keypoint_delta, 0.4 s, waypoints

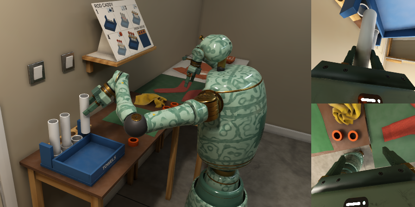R 258 630 1717, -18 98 8, 42 1 91, 110. L -279 587 1157, -73 63 -27, 40 7 -91, 41. Base. Camera 805, 3 42 91, 100 -7 0

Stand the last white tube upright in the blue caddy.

R500500500500501501500501501 L456534521476489537512498465 B500500500
